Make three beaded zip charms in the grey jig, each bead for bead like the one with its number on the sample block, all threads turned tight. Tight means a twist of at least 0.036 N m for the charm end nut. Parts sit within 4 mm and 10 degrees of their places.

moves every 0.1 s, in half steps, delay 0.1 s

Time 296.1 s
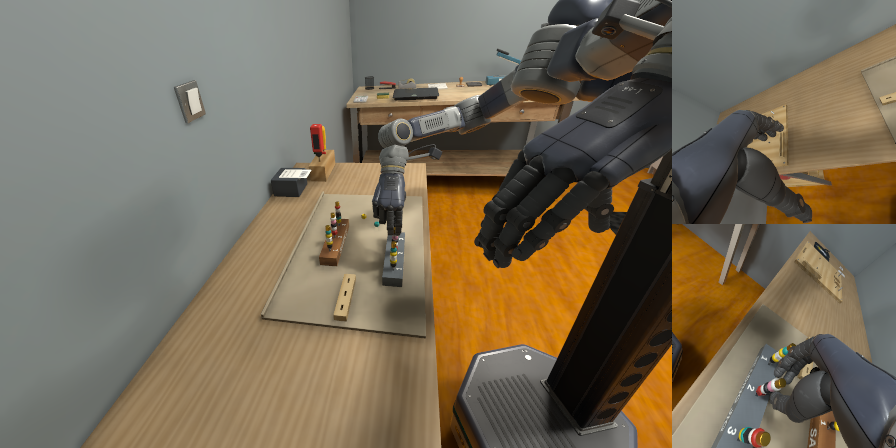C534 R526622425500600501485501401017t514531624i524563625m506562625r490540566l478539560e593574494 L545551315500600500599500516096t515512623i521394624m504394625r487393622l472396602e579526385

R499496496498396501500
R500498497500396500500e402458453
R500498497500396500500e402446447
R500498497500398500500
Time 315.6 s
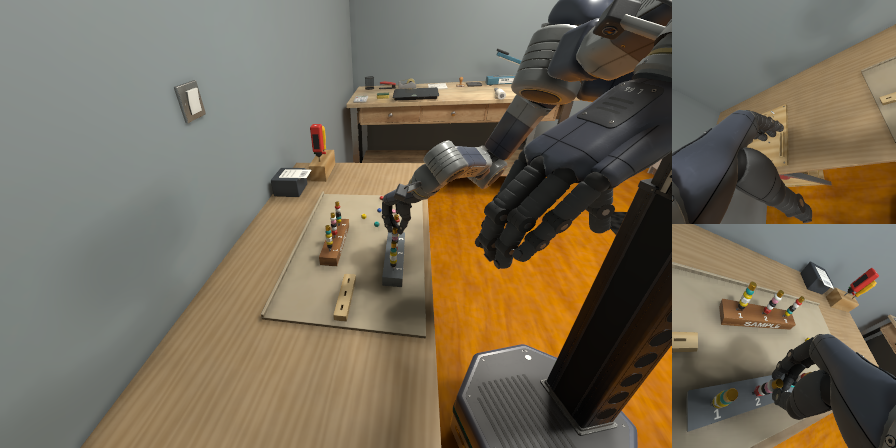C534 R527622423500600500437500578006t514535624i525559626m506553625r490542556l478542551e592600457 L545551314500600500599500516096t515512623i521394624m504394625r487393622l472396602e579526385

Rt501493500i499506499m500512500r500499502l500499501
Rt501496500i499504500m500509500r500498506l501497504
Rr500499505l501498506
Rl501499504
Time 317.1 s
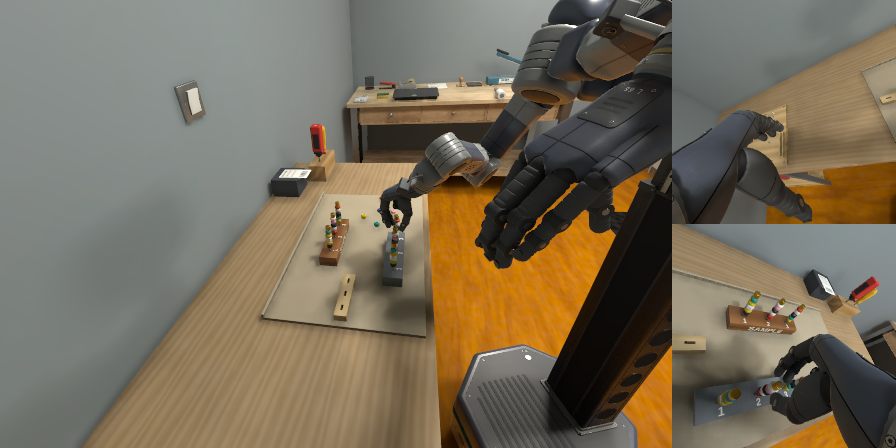C534 R526617420500600500432500574020t515529624i524565625m507564626r490541566l479540559e588598458 L545551314500600500599500516096t515512623i521394624m504394625r487393622l472396602e579526385

R490498443500474500500
R490510453500478500500
R495520466500484500500
R499524481
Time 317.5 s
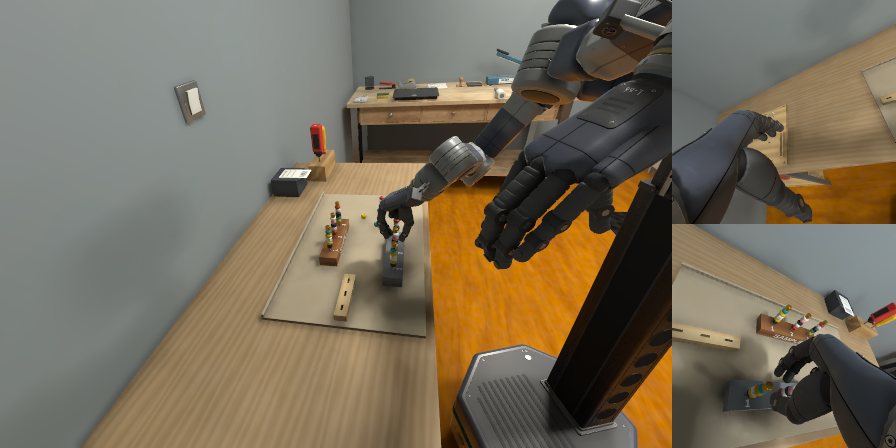C534 R524618409500600501420500560020t515529624i524565625m507564626r490541566l479540559e582596455 L545551314500600500599500516096t515512623i521394624m504394625r487393622l472396602e579526385

R501522494498498501500
R503512500
hold
hold
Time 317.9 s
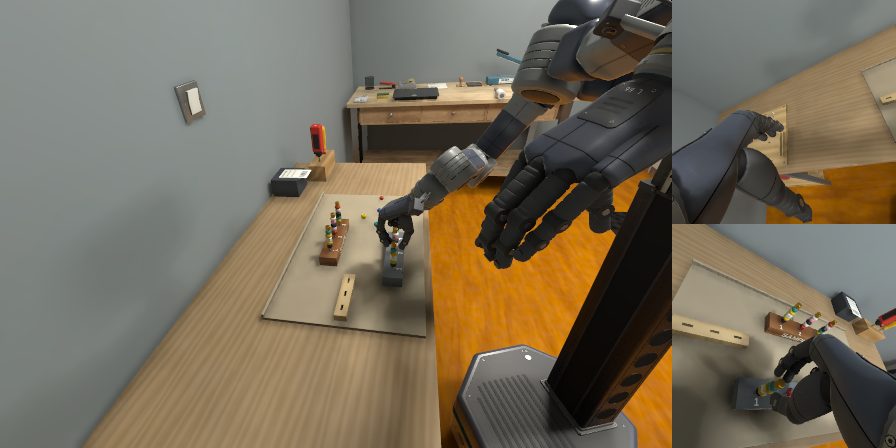C534 R524622407500600500419500559020t515529624i524565625m507564626r490541566l479540559e584597455 L545551314500600500599500516096t515512623i521394624m504394625r487393622l472396602e579526385

R500498500500484500500
R500496500500464500500e517500530
R501498502500434500500
R502498503500408500500e552494571
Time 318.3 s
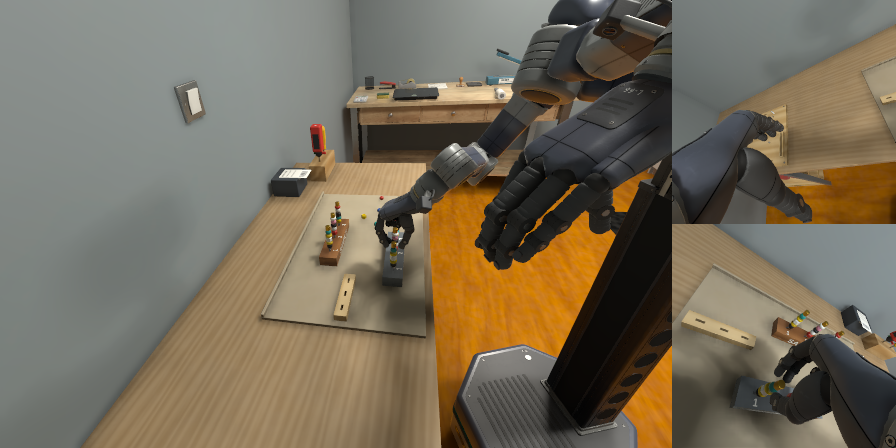C534 R523622407500600500409500541020t515529624i524565625m507564626r490541566l479540559e586597458 L545551314500600500599500516096t515512623i521394624m504394625r487393622l472396602e579526385

R504498502498396501500e542478585
R503498500498394501500
R503498500498396501500
R501498502500398500500e476426582
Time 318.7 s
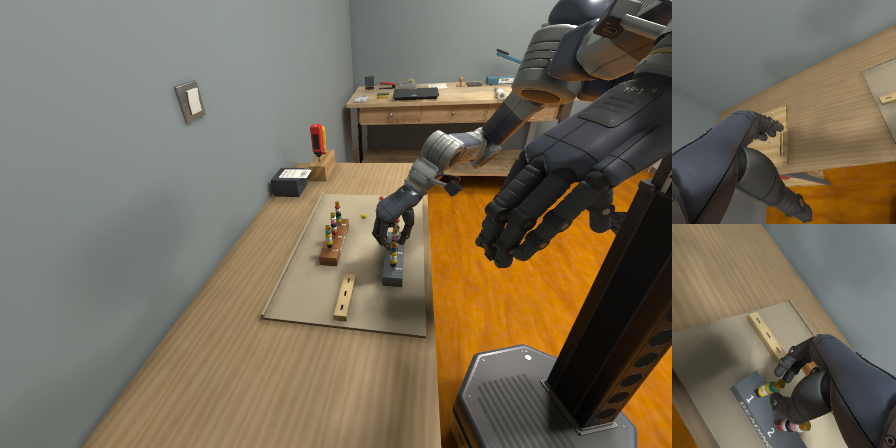C534 R524622408500600501406500465020t515529624i524565625m507564626r490541566l479540559e594593475 L545551315500600500599500516096t515512623i521394624m504394625r487393622l472396602e579526385

R501498502500402500500
R498498501500406500500
R497496500498406501500
R499496498497404500500
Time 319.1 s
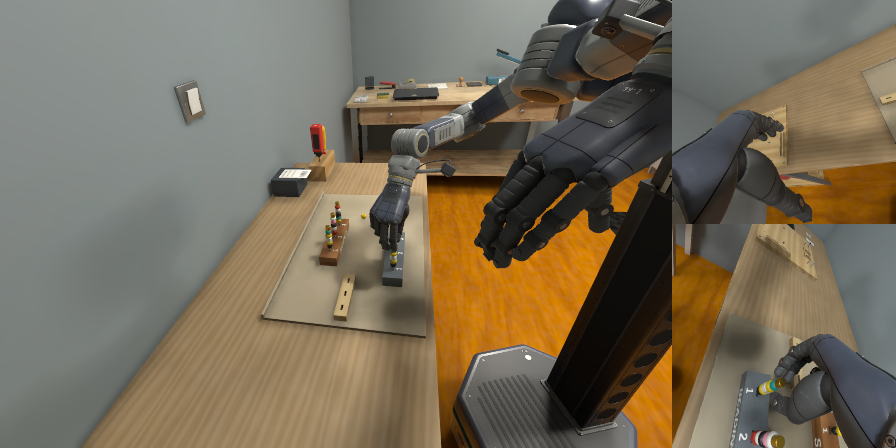C534 R524622408500600502447501415020t515529624i524565625m507564626r490541566l479540559e587577489 L545551315500600500599500516096t515512623i521394624m504394625r487393622l472396602e579526385

R500496497499402498500
R499496496500398500500
R499498496498394501500
R499498496498392501500e415462431
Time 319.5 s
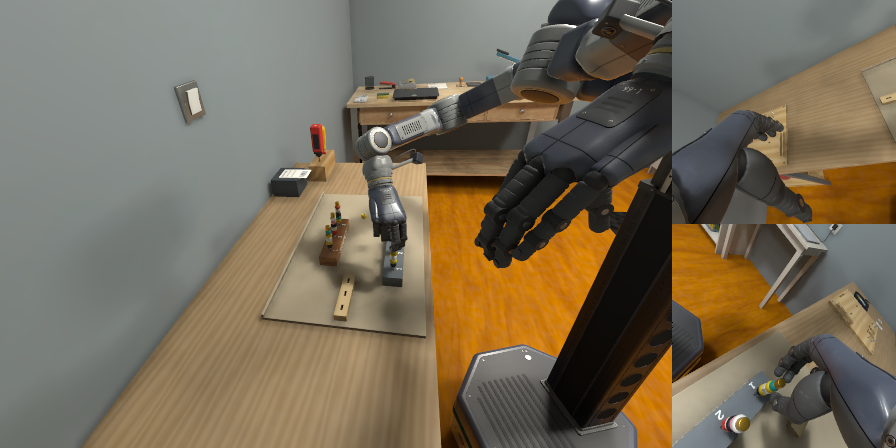C534 R523622408500600501528501404020t515529624i524565625m507564626r490541566l479540559e572569484 L545551315500600500599500516096t515512623i521394624m504394625r487393622l472396602e579526385

R502498496500394500500
R502498496501394502500e426456415
R502498496501394502500
R500498497500394500500
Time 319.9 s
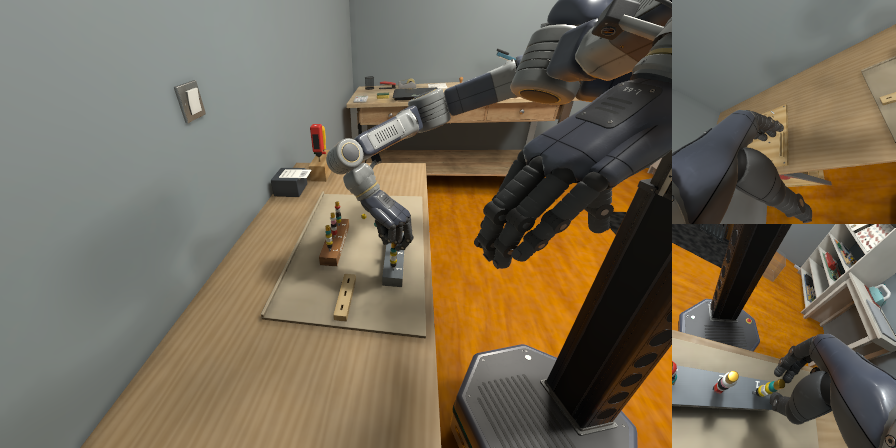C534 R522622408499600500589501455020t515529624i524565625m507564626r490541566l479540559e555561468 L545551314500600500599500516096t515512623i521394624m504394625r487393622l472396602e579526385

R503500498500400500500t500504501i500495500m500494500e464470423
R503500498501410502500
R502498499501446502500t500504500i500494500m500494500
R503498500500504500500t500506500i500494500m500494500
